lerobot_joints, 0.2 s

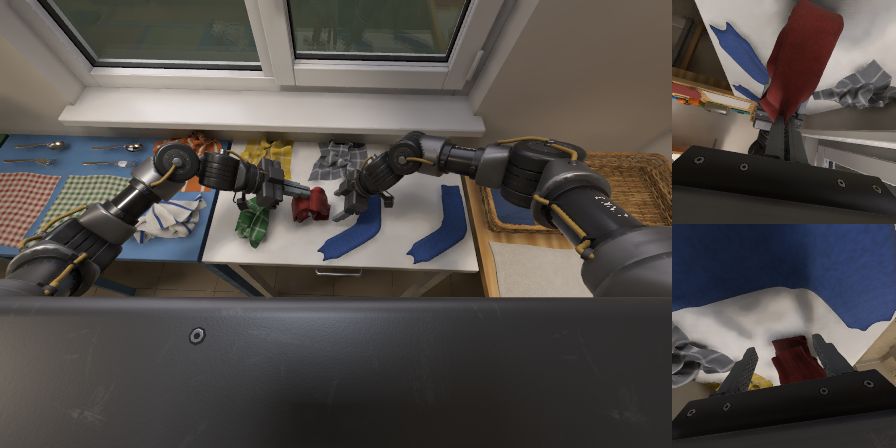R joints 60 17 -93 76 -43 -7 51, 512 -4 836, 4 53 -85, -100 6 0, 76. L joints 34 34 -45 97 -58 -4 38, 492 81 943, 12 -81 -57, 99 14 1, 3. Torso joints 864. Base. Head 0 64. Camera 112 0 1538, 43 0 -90, 0 -100 0
{"right_j1.pos": 59.5, "right_j2.pos": 17.3, "right_j3.pos": -93.4, "right_j4.pos": 76.4, "right_j5.pos": -42.5, "right_j6.pos": -6.6, "right_j7.pos": 51.3, "right_grip.pos": 69, "left_j1.pos": 33.6, "left_j2.pos": 33.7, "left_j3.pos": -45.0, "left_j4.pos": 96.8, "left_j5.pos": -57.6, "left_j6.pos": -3.6, "left_j7.pos": 37.8, "left_grip.pos": 3, "t1.pos": 864.3, "forward.pos": 0.0, "left.pos": 0.0, "turn_left.pos": 0.0, "pan.pos": 0.1, "tilt.pos": 64.2}

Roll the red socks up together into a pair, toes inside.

{"right_j1.pos": 59.5, "right_j2.pos": 17.5, "right_j3.pos": -93.4, "right_j4.pos": 76.5, "right_j5.pos": -42.6, "right_j6.pos": -6.5, "right_j7.pos": 51.2, "right_grip.pos": 69, "left_j1.pos": 33.6, "left_j2.pos": 33.3, "left_j3.pos": -45.2, "left_j4.pos": 96.7, "left_j5.pos": -57.4, "left_j6.pos": -4.0, "left_j7.pos": 37.7, "left_grip.pos": 4, "t1.pos": 864.3, "forward.pos": 0.0, "left.pos": 0.0, "turn_left.pos": 0.0, "pan.pos": 0.0, "tilt.pos": 64.2}
